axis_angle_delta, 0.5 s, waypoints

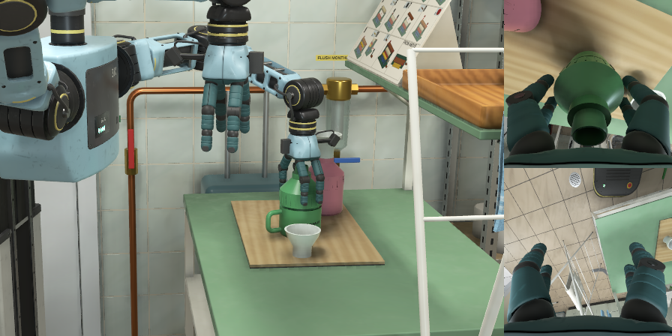R 391 -280 361, 0 0 -100, 0 100 0, 112, tips 19 -66 131, 19 66 131, -19 66 131, -19 -66 131. L 469 303 105, 0 0 -100, 50 -87 0, 95, tips 18 55 131, 19 -55 131, -19 -55 131, -19 55 131. Base. Camera 578 -1491 632, -12 96 -26, 99 13 2

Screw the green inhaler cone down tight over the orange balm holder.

right position: 0.0 0.0 0.0; rotation: 0.30 -0.95 0.00 0.1
left position: 0.0 0.0 0.0; rotation: 0.00 0.00 1.00 68.9; gripper: 9.5; thumb: 0.0 0.0 0.0; index: 0.0 0.0 0.0; ring: 0.0 0.0 0.0
base: 0.0 0.0 0.0
